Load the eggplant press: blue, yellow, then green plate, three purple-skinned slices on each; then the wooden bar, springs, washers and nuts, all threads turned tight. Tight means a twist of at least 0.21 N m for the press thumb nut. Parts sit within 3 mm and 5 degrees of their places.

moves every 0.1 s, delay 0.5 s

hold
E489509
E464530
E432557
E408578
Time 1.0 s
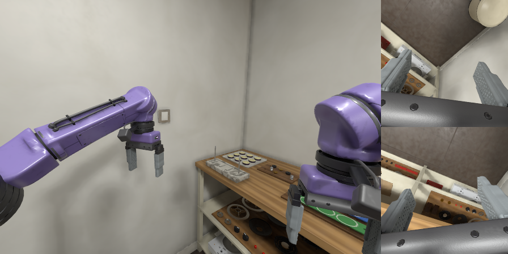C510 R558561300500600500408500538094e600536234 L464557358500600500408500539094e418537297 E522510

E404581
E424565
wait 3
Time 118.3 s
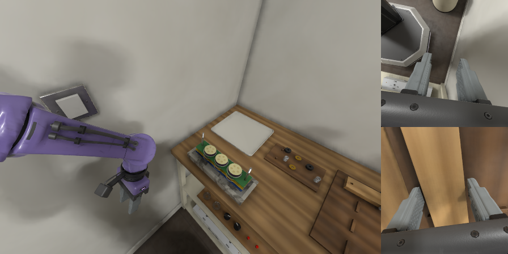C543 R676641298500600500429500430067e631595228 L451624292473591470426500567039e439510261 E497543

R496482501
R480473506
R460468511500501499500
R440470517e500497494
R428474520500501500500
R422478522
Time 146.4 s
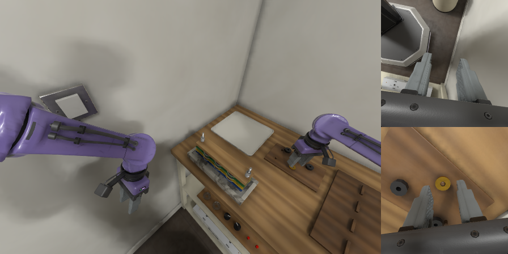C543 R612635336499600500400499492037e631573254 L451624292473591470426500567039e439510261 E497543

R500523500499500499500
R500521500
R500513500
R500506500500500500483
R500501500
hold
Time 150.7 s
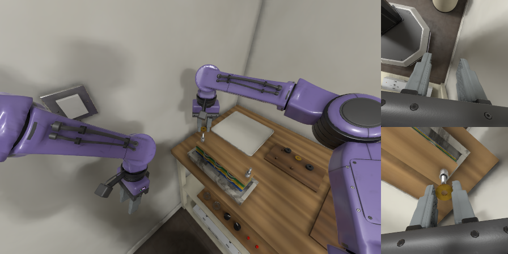C543 R514605358500600500400500502025e576546301 L451624292473591470426500567039e439510261 E497543

R500517500e502509503
R500514499e502509503
R500509500
R500505500500500500512
R500501500
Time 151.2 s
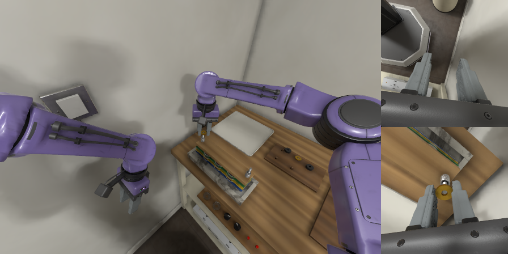C543 R514610357501600500400501502025e576547301 L451624292473591470426500567039e439510261 E497543

hold
hold
R500498500
R500491500
R501481500
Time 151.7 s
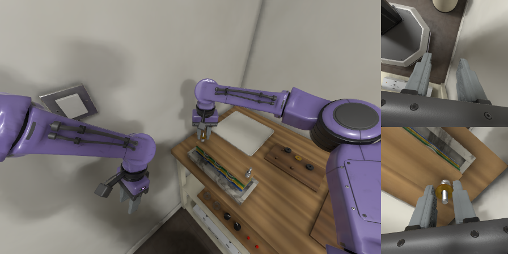C543 R514615357501600500400501502037e577550302 L451624292473591470426500567039e439510260 E497543

R507464499
R518454498e512482489
R539465497500501500500e531487484
R560488495500502500500e548498482
R575511494e558509479
R580522494499502500500e560515476
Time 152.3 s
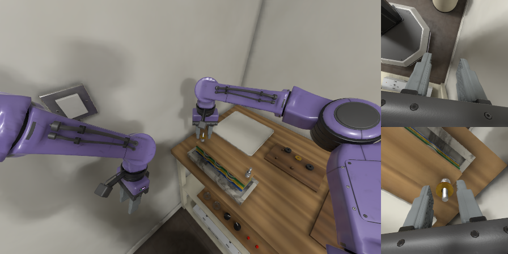C543 R514613357501600500400501502037e577549302 L451624292473591470426500567039e439510260 E497543

R580527494499502500500e557520474
R579528493499502500500e553522472
R579528493500502500500e548522470
R580528493500502500500e544524468
R580528494500502499500e539524468
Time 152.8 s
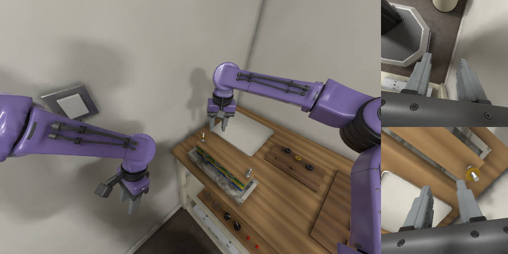C543 R531603356500600501400500503037e590545296 L451624292473591470426500567039e439510261 E497543

R580527493499502499500e534525469
R579527493499502499500e529524470
R579527494500502500500
R579527494500502500500
R580527494500502499500
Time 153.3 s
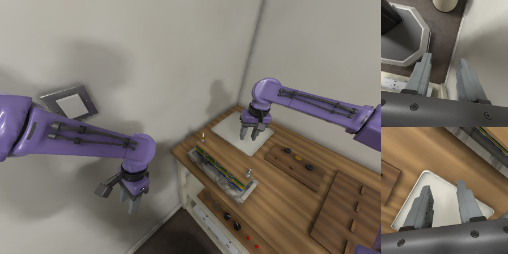C543 R563614353499600501400499506037e611554284 L451624292473591470426500567039e439510261 E497543

R577526493500502499500
R572524494500502499500
R557519495
R541513497
R522507498
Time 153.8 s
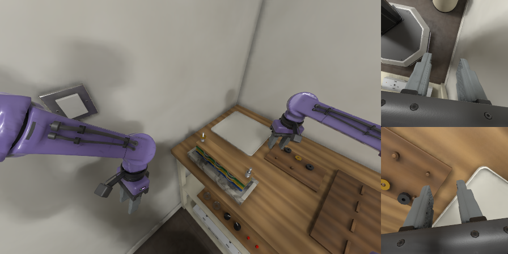C543 R596625350499600500400499509037e624564271 L451624292473591470426500567039e439510261 E497543

hold
R502500500
R500500500500501500500
hold
hold
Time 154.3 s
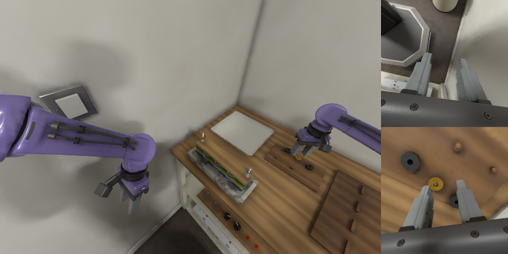C543 R623634348499600500401499511037e627569265 L451624292473591470426500567039e438510261 E497543

R500508500
R500516500
R500521500
R500520500
R500514500
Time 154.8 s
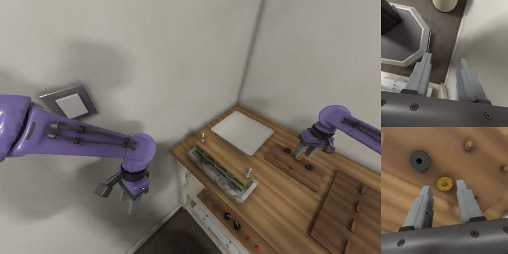C543 R626635348500600500401500512037e628569265 L451624292473591470426500567039e439510261 E497543

R500507500500500500484
hold
hold
hold
R500498500
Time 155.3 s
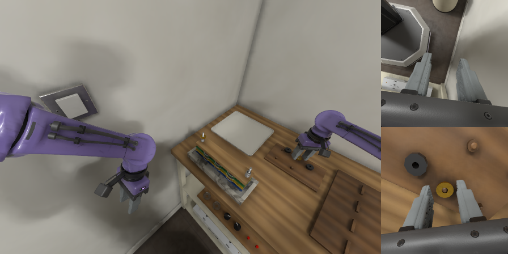C543 R626641348500600500401500512037e627570265 L451624292473591470426500567039e439510260 E497543

R500492500500500500495e502504496
R498484499e502501495
R489471495
R477461491500499500500
R459459484500498500500
R445464478500497500500
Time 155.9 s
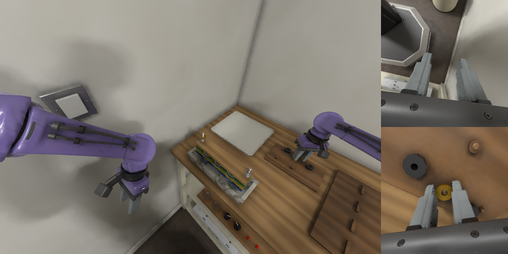C543 R626642348500600500401500512025e627570266 L451624292473591470426500567039e439510260 E497543

R435470474500496500500
R432473472499496500500
R431474472499496500500
R431474471499496501500
R430473471499495501500
